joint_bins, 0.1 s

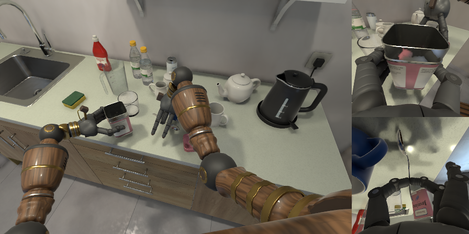R joints 41 -13 65 10 -103 -152, 656 -32 71, 0 35 -94, -96 28 11, 0, tips 0 -10 129, 23 80 144, 0 5 131, -23 87 141. L joints 24 15 68 90 -75 6, 664 157 98, 36 -91 -22, -93 -37 1, 74, tips 0 49 145, 23 -43 146, 0 -43 146, -23 -43 146. Torso joints 890. Camera 129 -12 679, 66 -10 -75, -15 -99 0

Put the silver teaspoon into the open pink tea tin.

129 128 129 128 127 129 0 128 128 128 128 128 128 128 128 128 128 128 128 128 128 128 128 128 128 120 128 128 128 128 128 128 128 128 128 128 128 128 128
